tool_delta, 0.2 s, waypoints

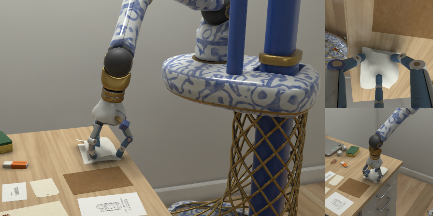R -148 580 1351, -17 98 4, -98 -17 0, 65, tips 0 -43 146, 34 20 147, -33 20 147. Camera 1362, 1 32 95, 100 -2 0

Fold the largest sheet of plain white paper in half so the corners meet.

R497504487499499500488t500507499i493496498m507496498
